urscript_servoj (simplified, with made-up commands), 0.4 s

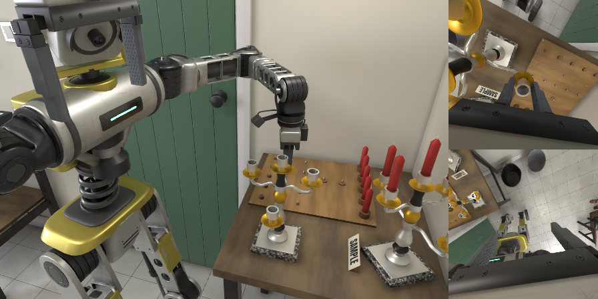R joints 164 40 -116 98 -33 109 -125, 286 -187 532, 0 0 -100, 0 -100 0, 110. L joints 82 69 -83 118 -93 91 -112, 378 289 183, 0 0 -100, -33 94 0, 34. Torso joints 456. Base. Camera 571 -433 648, -41 77 -50, 89 45 -3
right: servoj([2.8638, 0.6972, -2.0194, 1.7111, -0.5760, 1.9061, -2.1792])
right: rq_move(0)
left: servoj([1.4321, 1.2071, -1.4480, 2.0673, -1.6178, 1.5868, -1.9477])
left: rq_move(177)
set_torso([0.456])
set_base([0.000, 0.000, 0.0000])

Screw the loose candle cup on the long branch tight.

right: servoj([2.8642, 0.6950, -2.0184, 1.7052, -0.5749, 1.9097, -2.1805])
left: servoj([1.4493, 1.2038, -1.4632, 2.0630, -1.6131, 1.5864, -1.0202])
set_torso([0.455])
